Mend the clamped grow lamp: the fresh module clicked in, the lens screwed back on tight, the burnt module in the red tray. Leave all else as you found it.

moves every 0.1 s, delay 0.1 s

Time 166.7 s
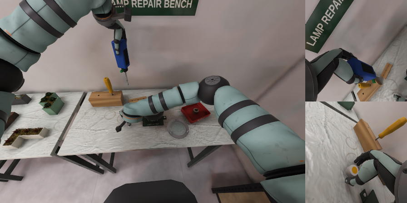C548 R462627327500600499439501579050t513508604i518571605m504570605e545552309 L467542358498600498493498400036t503487603i518441605m504437605e413530294 E496540

hold
Ri500495500m500495500 Lt509467491
Rt500504500i500495500m500495500
Rt500504500i500495500m500495500
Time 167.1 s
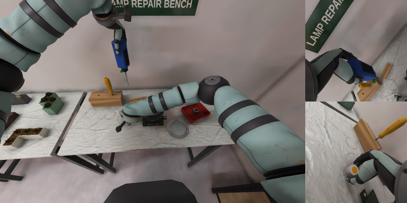C548 R462627327500600499439501579040t513513604i517566605m504565605e545552309 L467542358498600498493498400036t504488604i518441605m504437605e413530294 E496540

Rt500504500i500495500m500495500
Rt500504500i500495500m500495500
Rt500504500i500495500m500495500
Rt500504500i500495500m500495500
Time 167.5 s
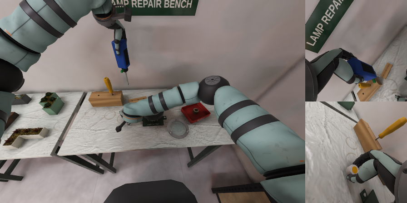C548 R462627327500600500439500579029t513518604i517559605m504559605e545552309 L467542358498600498493498400036t505488604i518441605m504437605e413530294 E496540

Rt500499500i501500500m500499500
Rt500506499i500497499m500499499
Rt501512497i500494498m500497498
Rt501516496i499491498m500495498
hold
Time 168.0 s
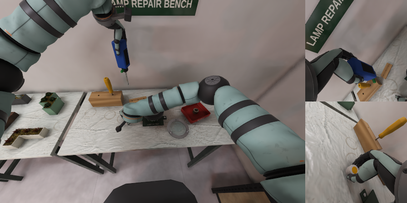C548 R462627327500600499439501579026t513519604i518557605m504558605e545552309 L467542358498600498493498400036t505488604i518441605m504437605e413530294 E496540

Rt501512498
Rt500509498i500494498m500496499
Lt506467491m500512496
Ri500494499
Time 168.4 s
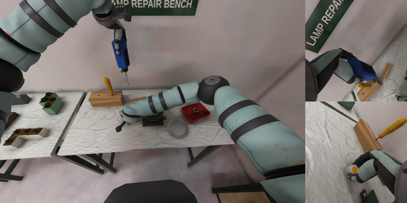C548 R462627327500600499439501579026t513519604i517557605m504558605e545552309 L467542358498600498493498400036t505488604i518441605m504437605e413530294 E496540

Rt501510498
R500494499
R500485499
R501472499
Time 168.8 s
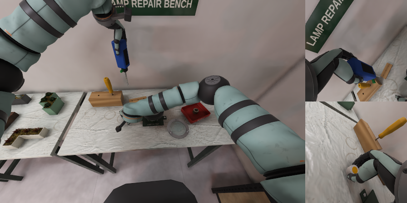C548 R462626327500600500439500579026t513519604i518557605m503558605e545552309 L467542358498600498493498400036t503487603i518441605m504437605e413530294 E496540

R501458499
R504449499e509469500
R508446500t501511498e514469499
R520453503t501512498i499492498m500495499
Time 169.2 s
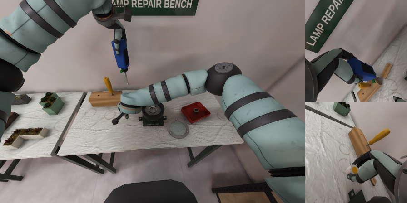C548 R463610328500600500439500579026t513519604i518557605m503558605e548540309 L467542358498600498494498400036t503487603i518441605m504437605e413530294 E496540

R536466506t501514497
R547479508i499491497m500494498
R553491509
R553498509
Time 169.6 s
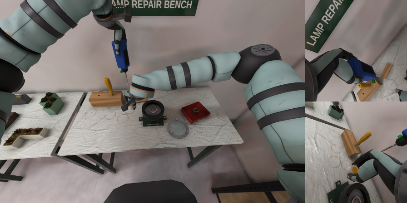C548 R476594330500600500439500579025t513519604i517557605m503558605e563530308 L467543358498600498493498400036t503487603i518441605m504437605e413530294 E496540

R549501508
R537506506
R520511503t501512497i500493498m501496498 Lt509467491
R508515501t501511498i500494499m501496499
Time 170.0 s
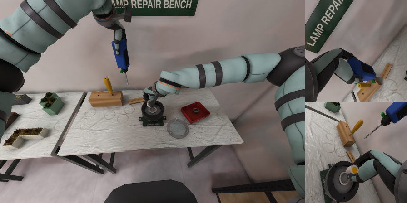C548 R497596335500600500439500579025t513519604i517557605m503557605e582531303 L467542358498600498493498400036t503487603i518441605m504437605e413530294 E496540

R502517500t501510498
R499513499i500494499m500496499
R499505498
hold
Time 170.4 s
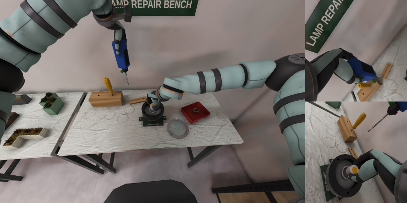C548 R498603335500600499439500579026t513519604i517557605m504558605e582534304 L467542358498600498493498400036t504488604i518441605m504437605e413530294 E496540

hold
hold
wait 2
R499498499
hold
